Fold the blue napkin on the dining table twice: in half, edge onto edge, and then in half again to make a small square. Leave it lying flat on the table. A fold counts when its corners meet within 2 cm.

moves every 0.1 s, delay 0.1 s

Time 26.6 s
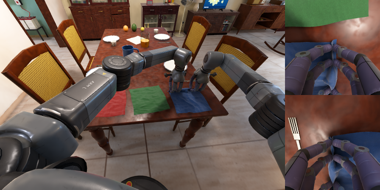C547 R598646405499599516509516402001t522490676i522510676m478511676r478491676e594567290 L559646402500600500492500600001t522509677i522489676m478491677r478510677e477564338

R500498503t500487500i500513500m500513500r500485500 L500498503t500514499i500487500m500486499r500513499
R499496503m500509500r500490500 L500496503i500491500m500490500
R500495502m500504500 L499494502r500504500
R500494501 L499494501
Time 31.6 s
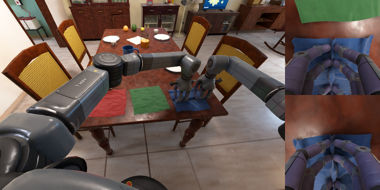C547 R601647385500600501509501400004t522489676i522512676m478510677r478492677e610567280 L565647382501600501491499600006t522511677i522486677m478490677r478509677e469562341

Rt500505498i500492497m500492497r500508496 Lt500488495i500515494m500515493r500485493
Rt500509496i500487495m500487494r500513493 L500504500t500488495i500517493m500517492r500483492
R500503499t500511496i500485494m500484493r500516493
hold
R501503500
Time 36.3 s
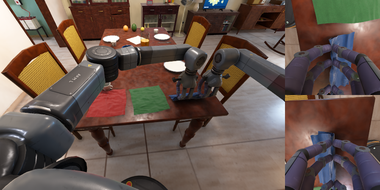C547 R602637376501600504510504401000t522491676i522510676m478510676r478492676e622563269 L565637373500600500490500599000t522506676i522488676m478490677r478509677e465557341

R503516475498500501500 L502516474
R502513477497500501500 L503513476
R502509481 L502509480
R501506485498500500500 L501506484
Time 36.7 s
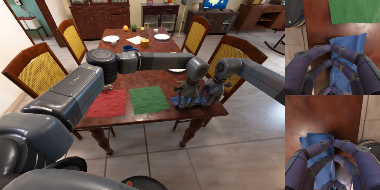C547 R603643366500600502510502400000t522491676i522510676m478510676r478492676e627565262 L566643362500600500490500599000t522506676i522488676m478490677r478509677e463559342

R501503491 L501503491
hold
R501500500499500501500
hold
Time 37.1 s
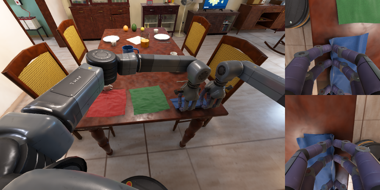C547 R603644364500600500510500400000t522491676i522510676m478510676r478492676e628565261 L566643360500600500490500599000t522506676i522488676m478490677r478509677e463560342

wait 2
Rr500515493
R499499500t500503497i500493496m500492495r500508495
R499498500t500493499i500505499m500504498r500494498
R500496500t500485500i500514501m500513500r500484500
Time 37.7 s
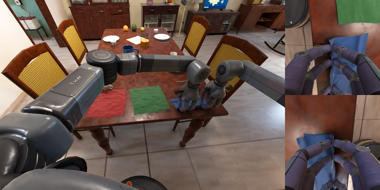C547 R603643364500600500510500400000t522490675i522509675m478510675r478492675e628565261 L566643360500600500490500600000t522506676i522488676m478490677r478509677e463560342

R500492500t500484501i500517502m500515501r500482501
R500489501t500490500i500512501r500486501
R499484506500499500500t500497500r500495500
R498481513500498499500m500501500
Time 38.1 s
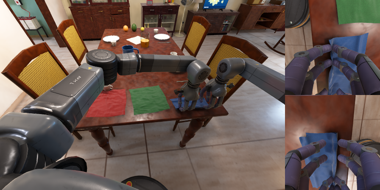C547 R603639365500600500510500401030t522475675i522524676m478525676r478475676e627564262 L566643360500600500490500600000t522506676i522488676m478490677r478509677e463560342

R496482525500498499500
R494486535500498500500
R493491536500498500500
R494496532
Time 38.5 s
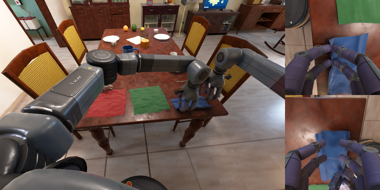C547 R601632378499600499513499401030t522475676i522525676m478525676r478475676e618561273 L566643360500600500490500599000t522506676i522488676m478490677r478509677e463560341

R496499524501498499500
R498499516
R499500508
hold
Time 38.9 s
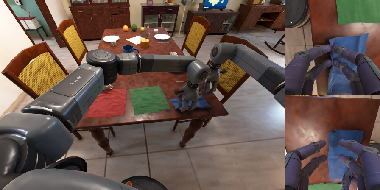C547 R600632386500600500515500401030t522475676i522525676m478524676r478475676e610561280 L566643360500600500490500600000t522506676i522488676m478490677r478509677e463560342

hold
hold
R513510502
R524521504
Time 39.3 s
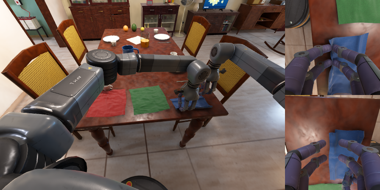C547 R602634386500600500515500401030t522475676i522525676m478524676r478475676e610562281 L566643360500600500490500600000t522506676i522488676m478490677r478509677e464560342

R526529503
R521531503
R513526502
R505518501
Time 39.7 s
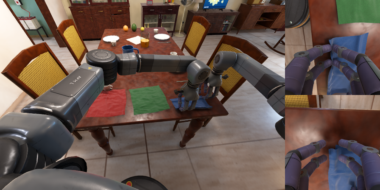C547 R611646387500600500515500401030t522475676i522525676m478524676r478475676e607567282 L566643360500600500490500599000t522506676i522488676m478490677r478509677e463560342

R501509500
hold
Rm500501501
hold
hold
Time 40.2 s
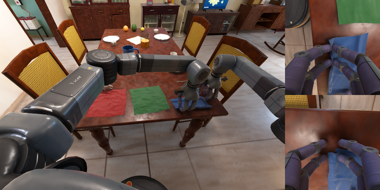C547 R611648387500600500515500401030t522475676i522525676m478524675r478476676e607567282 L566643360500600500490500600000t522506676i522488676m478490677r478509677e464560342

Rt500504500i500497500m500498501r500504500
R501503499i500496500m500497501
R501503497t500505500r500504500
R501503497t500504500i500496500m500496500r500504500
R501503497t500504500i500496500m500496500r500504500
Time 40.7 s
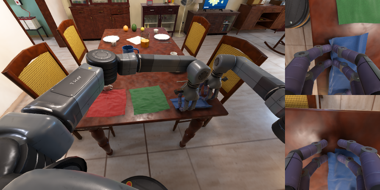C547 R611648387500600500515500401023t522479676i522522676m478521675r478479676e607567282 L567643360500600500490500600000t522506676i522488676m478490677r478509677e464560342

R501503497t500504500i500496500m500497501r500504500
R501503497t500504500i500496500m500497501r500504500
R501503497t500504500i500496500m500497501r500504500
R501503496t500504500i500496500m500497501r500504500
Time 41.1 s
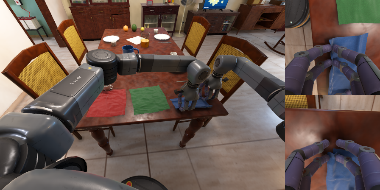C547 R611648386500600500515500401013t522485676i522517676m478516675r478483676e610567280 L566643360500600500490500600000t522506676i522488676m478490677r478509677e464560342

R501503496t500504500i500496500m500497501r500504500
R501503497t500504500i500496500m500497501r500504500
R501503497t500504500i500496500m500497501r500504500
R501503497t500504500i500496500m500497501r500504500
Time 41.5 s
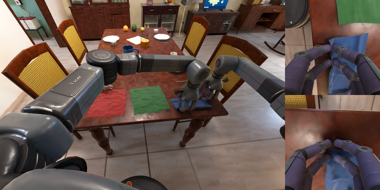C547 R612648384500600500515500401003t522490676i522512676m478511675r478487676e611568279 L566643360500600500490500600000t522506676i522488676m478490677r478509677e463560342

Rt500504500i500496500m500497501r500504500
R500504498t500504500i500496500m500497501r500505500
R500504499t500505500i500495500m500496501r500505500
Rt500505500i500495500m500495500r500506500
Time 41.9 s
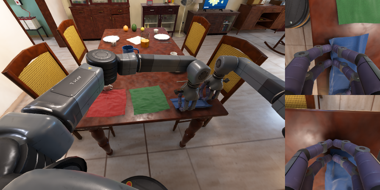C547 R612648384500600501515501401000t522493676i522510676m478508676r478489676e612567278 L566643360500600500490500600000t522506676i522488676m478490677r478509677e464560342

Ri500493499m500500499r500502499
Ri500492499m500500499
Rt500506497i500493497m500494498r500508497
Rt500507497i500492496m500492498r500509497
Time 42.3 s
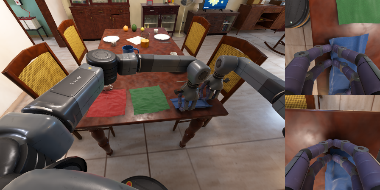C547 R612647384500600501515501401000t522494678i522509678m478509676r478490677e612567279 L567643360500600500490500600000t522506676i522488676m478490677r478509677e464560342

R501500500
R501498499500502500500
R501494497500504500500
R502487492500504500500
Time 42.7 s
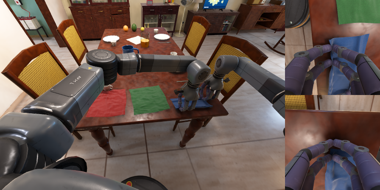C547 R612647383500600500513500401000t522495677i522510677m478508677r478490677e613567277 L566644360500600500490500600000t522506676i522488676m478490677r478509677e463560341

R504482488500504500500
R507484485500504501500
R508488483500504501500
R508492484499504500500
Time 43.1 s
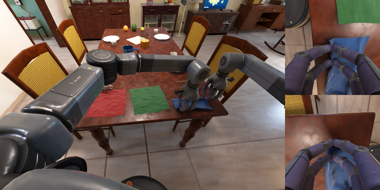C547 R614640378500600501507501400000t522495677i522510677m478508677r478490677e620564271 L566643360500600500490500600000t522506676i522488676m478490677r478509677e463560342

R506494487499504500500
R503497493
hold
hold
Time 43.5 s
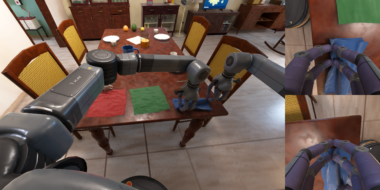C547 R616638373500600500502500400000t522495677i522510677m478508677r478490677e623564268 L566643360500600500490500600000t522506676i522488676m478490677r478509677e463560342

hold
hold
hold
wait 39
R499502503
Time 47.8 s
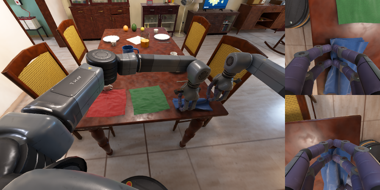C547 R616638373500600500503500400000t522495677i522510677m478508677r478490677e623564268 L566643360500600500490500600000t522506676i522488676m478490677r478509677e463560342

R499505507
R498508509500499500500
R498510509
R499512508
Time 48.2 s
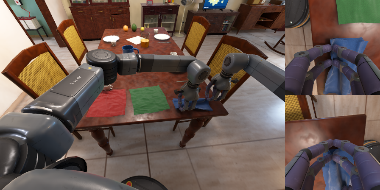C547 R616642377500600500503500400000t522495677i522510677m478508677r478490677e619565271 L566643360500600500490500599000t522506676i522488676m478490677r478509677e463560342

R498512506
R499511504501499500500
R499509503
hold
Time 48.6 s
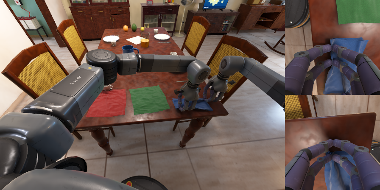C547 R615647379500600500504500400000t522495677i522510677m478508677r478490677e617567273 L566643360500600500490500600000t522506676i522488676m478490677r478509677e463560342

R500501500
hold
hold
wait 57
L500500498t500491496i500514494m500516493r500484493
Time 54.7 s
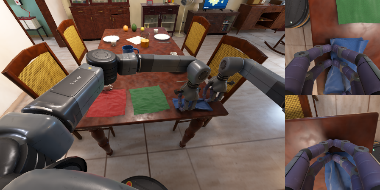C547 R615647379500600501504501400000t522495677i522510677m478508677r478490677e617567273 L566643360500600500490500600000t522506676i522488676m478490677r478509677e463560342

R499500499 L500500496t500499498i500506497m500507496r500493496
L500500494t500512500i500494499m500493498r500508498
L501500491t500519500i500486500m500484499r500517499
R499500499 L501501487t500519501i500483501m500482500r500519500
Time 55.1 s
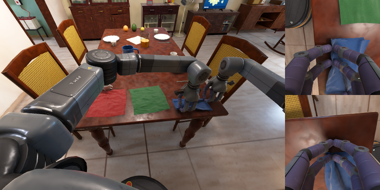C547 R615647379500600501504501400000t522495677i522510677m478508677r478490677e617567273 L567644358500600500490500599012t522516675i522485675m478486675r478514675e463560342

L502502484t500511500i500488501m500487501r500513501
L502504485
R499500499 L501506486i500499500
L500506489
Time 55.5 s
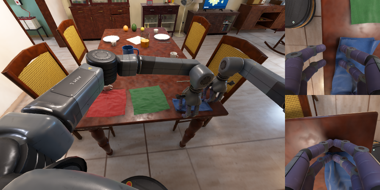C547 R615647378500600501504501400000t522495677i522510677m478508677r478490677e618567273 L567645351500600500490500599035t522527675i522473676m478473676r478527676e463560342

L500503491
L500490494
L500477498
L497465504
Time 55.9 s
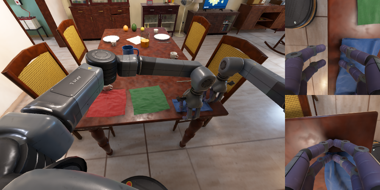C547 R615647378500600501504501400000t522495677i522510677m478508677r478490677e618567273 L567641348500600500490500600035t522527675i522473676m478473676r478527676e463558342

L493460512
L488466522
L484477528
L485488528
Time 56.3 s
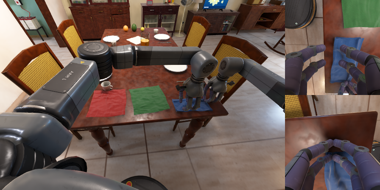C547 R615647378500600501504501400000t522495677i522510677m478508677r478490677e618567273 L563627357500600500490500599035t522527675i522473676m478473676r478527676e458553343

L488495522
L493500512
hold
hold
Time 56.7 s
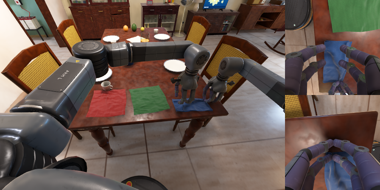C547 R615647378500600501504501400000t522495677i522510677m478508677r478490677e618567273 L559626363500600500490500599035t522527675i522473676m478473676r478527676e455553343

hold
hold
hold
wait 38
R500496499
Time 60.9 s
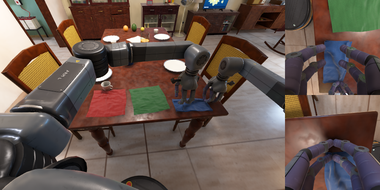C547 R615647378500600501504501400000t522495677i522510677m478508677r478490677e618567273 L559626363500600500490500600035t522527675i522473676m478473676r478527676e455552343

R500492498
R500488496
R501487492
R502490490
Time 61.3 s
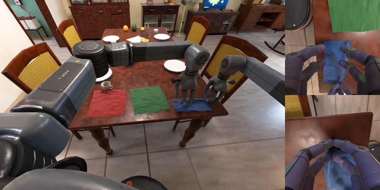C547 R615642376500600501504501400000t522495677i522510677m478508677r478490677e620565270 L559626363500600500490500600035t522527675i522473676m478473676r478527676e455552343

R502495490499500500500
R501502495
R500508502
R499511505
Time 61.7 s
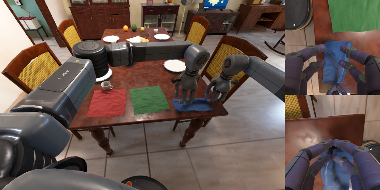C547 R615643375500600500504500400000t522495677i522510677m478508677r478490677e621566269 L559626363500600500490500599035t522527675i522473676m478473676r478527676e455552343

R498511506
R499508504
R500504502
hold
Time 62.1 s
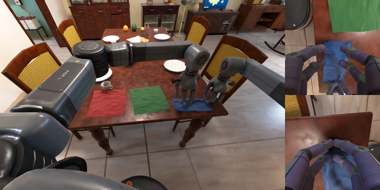C547 R615646376500600500504500400000t522495677i522510677m478508677r478490677e619567271 L559626363500600500490500600035t522527675i522473676m478473676r478527676e455552343

hold
hold
hold
hold
hold
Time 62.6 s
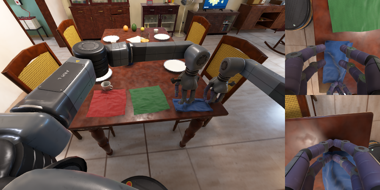C547 R615646376500600500504500400000t522495677i522510677m478508677r478490677e619567271 L559626363500600500490500600035t522527675i522473676m478473676r478527676e455552343

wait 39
L497504508500502500500t500496500i500504500m500504500r500496500
L494510517500504500500
L491517525500504500500i500504500m500504500r500496500
L489522528500504500500t500500501i500501500m500501500r500499500
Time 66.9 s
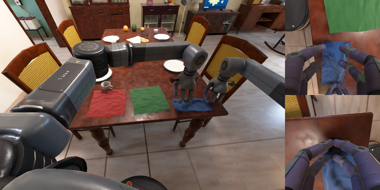C547 R615646376500600500504500400000t522495677i522510677m478508677r478490677e619567271 L558629368500600500494500600028t522524675i522476676m478476676r478524676e455554343

L489527526500505500500t500497499i500506498m500506498r500494498
L492528523500505500500t500499500i500502500m500501500r500499500
L494527516501504500500t500496498i500507498m500506498r500494498
L496524510501504500500t500500501i500500501m500500501r500500501
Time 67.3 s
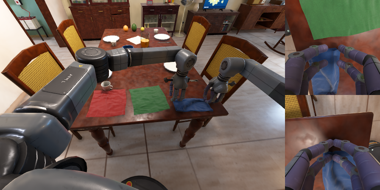C547 R615646376500600500504500400000t522495677i522510677m478508677r478490677e619567271 L554641379500600499501501600023t522522675i522480675m478480675r478520675e456560343

L498518505t500496500i500505499m500505499r500495499
L500511501t500501501i500499501m500499501r500501501
L500505500i500497501m500497501r500503501
hold
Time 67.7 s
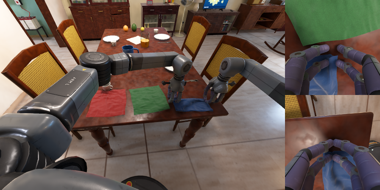C547 R615646376500600500504500400000t522495677i522510677m478508677r478490677e619567271 L553647381500600500504500600018t522520675i522483675m478482674r478518675e456562342

Lt500502501m500495502
Li500497501m500495502
Li500497501m500494502r500502501
Li500497501m500494502r500502501
Li500497501m500494502r500502501
hold
Lt500501500m500494502
hold
Li500497500
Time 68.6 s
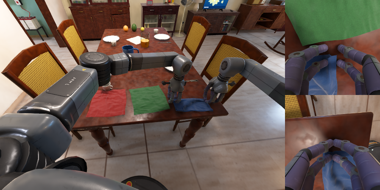C547 R615646376500600500504500400000t522495677i522510677m478508677r478490677e619567271 L553647381500600500504500600024t522522676i522479676m478479675r478521676e456562343

Lt500499500
Lm500495502r500502500
Li500500501
Li500501500
Li500502500m500494503
Lr500499500
L499503499500500500500i500502500
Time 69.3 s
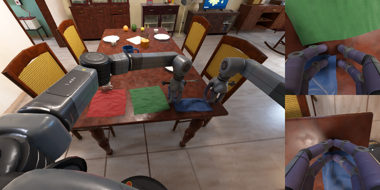C547 R615646376500600500504500400000t522495677i522510677m478508677r478490677e619567271 L553647381500600500504500600025t522521676i522477676m478478676r478523676e456562343

Li500501500
Lt500495500i500505500m500503501r500495500
L500503498i500505500m500505500r500495500
L500503496t500495500i500505500m500506500r500495500
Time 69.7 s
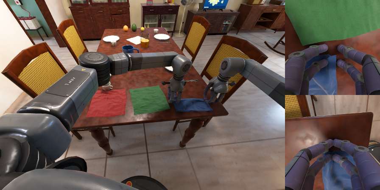C547 R615646376500600500504500400000t522495677i522510677m478508677r478490677e619567271 L553647381501600500504500600019t522519676i522480676m478479676r478520676e456562343

L499503496t500495500i500505500m500506500r500495500
L499503497t500495500i500505500m500505500r500495500
L499503497t500495500i500505500m500505500r500495500
L499503497t500495500i500505500m500504500r500495500
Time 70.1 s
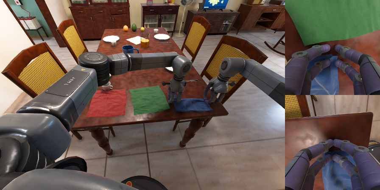C547 R615646376500600500504500400000t522495677i522510677m478508677r478490677e619567271 L553647379501600500504500600007t522513676i522486676m478487676r478515676e455562343

L499503497t500495500i500505500m500504500r500495500
L499503497t500495500i500505500m500504501r500494500
Lt500495500i500505500m500504501r500494500
Lt500495500i500505500m500504501r500494500
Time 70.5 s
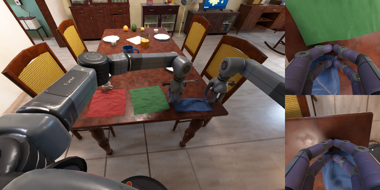C547 R615646376500600500504500400000t522495677i522510677m478508677r478490677e619567271 L553647378501600500504500600000t522508676i522490676m478491676r478511676e455562343

Lt500494499i500506499m500505500r500493499
Li500507499m500506500r500493499
Lt500494497i500508497m500507497r500492497
Lt500493497i500509496m500507497r500492496
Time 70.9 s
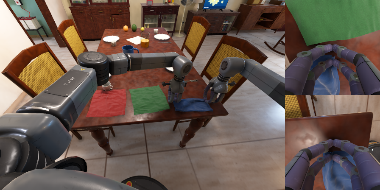C547 R615646376500600500504500400000t522495677i522510677m478508677r478490677e619567271 L553647378501600500504500600000t522506677i522492677m478493677r478508678e455562343

Li500509496r500491496
Lm500507497
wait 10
R500499500 L500501499
R500497500 L500496498
R499494499500499500500 L499491495500499500500
R498493497500498500500 L498488492500498500500
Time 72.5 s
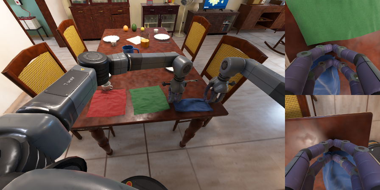C547 R615645376500600500505500400000t522495677i522510677m478508677r478490677e620566271 L553646377500600500503500600000t522506677i522492677m478493677r478508677e454561343

R497493496500498500500 L498489490500497500500m500508497
R497495496500498500500 L499492489500496500500
L499497492
Lt500499499i500503499m500502499r500498499
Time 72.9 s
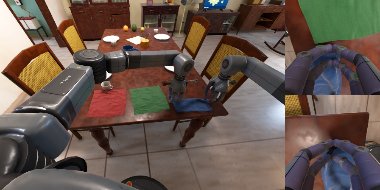C547 R614643375500600500507500400000t522495677i522510677m478508677r478490677e621566269 L553642373501600500499500600000t522506677i522492677m478493677r478508677e452559343

hold
Lt500500499i500502499m500501499
L500500500m500502499
Lt500498498i500503498m500503498r500497498
Lt500497498i500505498m500505498r500495497
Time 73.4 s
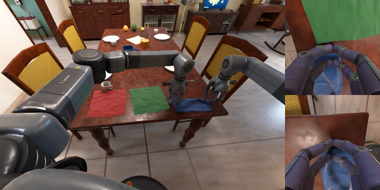C547 R614643375500600500508500400000t522495677i522510677m478508677r478490677e621566270 L552642373500600500499500600000t522508676i522492677m478492677r478508677e452560343

Lt500496498i500506497
Lt500495498i500507497m500507497r500493497
hold
hold
Lt500496498
Lm500506497r500494497
Li500506497
hold
Li500505498m500505498
Lt500497498
hold
Lr500495498
Lm500504498
hold
Li500504498
Lt500497499
Lr500496498
Lm500504498
hold
hold
hold
Lr500496498
Lt500498498
hold
Lm500503498
hold
hold
hold
Li500503499
Lr500497498
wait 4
